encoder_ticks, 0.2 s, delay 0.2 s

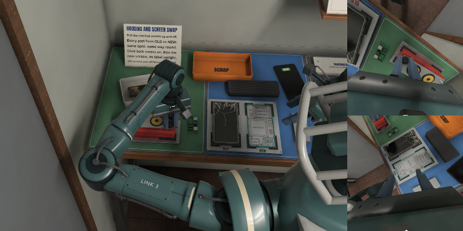R joints 123 44 -101 134 -84 52 35, 349 -29 136, 30 51 -81, 86 -51 -1, 57. L joints 93 64 -80 110 95 -101 -126, 421 301 68, 1 0 -100, -13 99 0, 17. Torso joints 283. Base. Camera -308 417 1010, 62 -11 -77, -17 -98 0
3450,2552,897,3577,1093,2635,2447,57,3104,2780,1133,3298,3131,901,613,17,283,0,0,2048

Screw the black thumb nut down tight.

3451,2551,899,3575,1097,2637,2445,57,3119,2781,1118,3296,3137,906,288,7,282,0,0,2048
